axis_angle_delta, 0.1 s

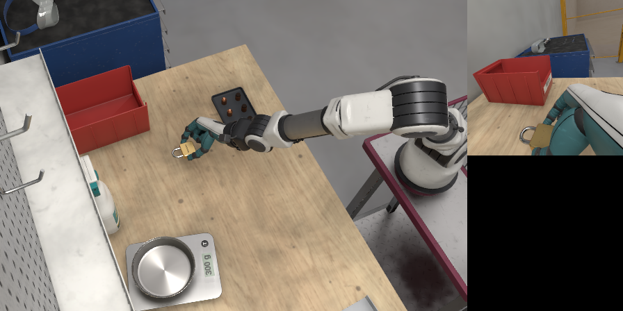R 876 -362 86, 67 0 -74, -1 -100 0, 21, tips 15 22 124, 15 71 125, 7 45 63, -10 43 56. Camera 1106 343 1300, -23 -45 -86, -91 41 3

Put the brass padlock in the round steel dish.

position: 2.7 4.3 0.7; rotation: 0.01 0.01 1.00 5.5; gripper: 0.6; thumb: 0.2 2.1 -0.6; index: 0.3 -2.2 -0.6; ring: 0.0 0.0 0.0
